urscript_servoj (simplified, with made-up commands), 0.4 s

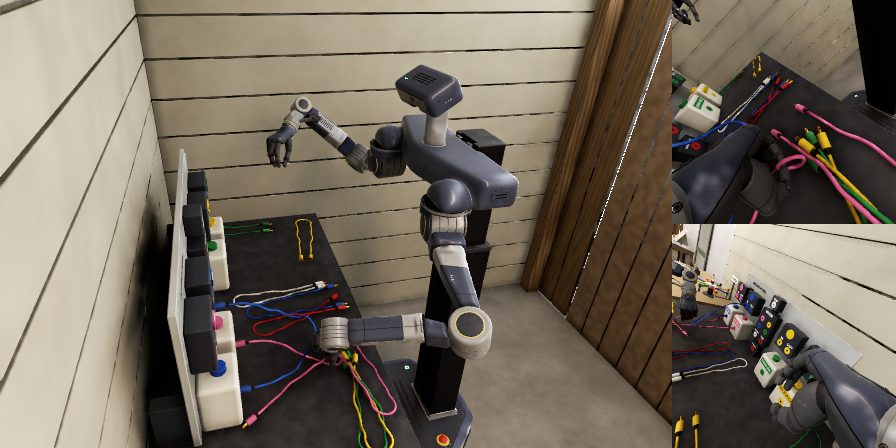R joints 86 72 -45 80 111 -98 -37, 409 -428 333, 12 33 -94, 76 58 30, 24, tips 15 27 124, 24 66 125, 6 67 126, -10 40 66, -21 39 59. L joints 75 68 -103 90 105 -71 -84, 383 255 34, 0 0 -100, 6 100 0, 0, tips 17 -41 108, 19 -52 109, 6 -43 75, -10 -41 66, -21 -39 60. Torso joints 604. Base. Camera 619 1153 1014, -22 -83 -51, -97 25 2
right: servoj([1.4984, 1.2645, -0.7908, 1.3907, 1.9359, -1.7098, -0.6542])
right: rq_move(191)
right: set_thumb([0.015, 0.027, 0.124])
right: set_index([0.024, 0.066, 0.125])
right: set_middle([0.006, 0.067, 0.126])
right: set_ring([-0.010, 0.040, 0.066])
right: set_little([-0.021, 0.039, 0.059])
left: servoj([1.3169, 1.1816, -1.7944, 1.5765, 1.8313, -1.2347, -1.4741])
left: rq_move(255)
left: set_thumb([0.017, -0.041, 0.108])
left: set_index([0.019, -0.052, 0.109])
left: set_middle([0.006, -0.043, 0.075])
left: set_ring([-0.010, -0.041, 0.066])
left: set_little([-0.021, -0.039, 0.060])
set_torso([0.604])
set_base([0.000, 0.000, 0.0000])

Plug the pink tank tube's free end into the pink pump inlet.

right: set_index([0.024, 0.065, 0.125])
right: set_middle([0.006, 0.066, 0.125])
left: servoj([1.3152, 1.1857, -1.7888, 1.5812, 1.8335, -1.2386, -1.4671])
left: set_thumb([0.018, -0.047, 0.104])
left: set_index([0.020, -0.046, 0.105])
left: set_middle([0.006, -0.044, 0.069])
left: set_ring([-0.010, -0.041, 0.062])
left: set_little([-0.020, -0.039, 0.055])
set_base([0.000, 0.000, -0.0002])
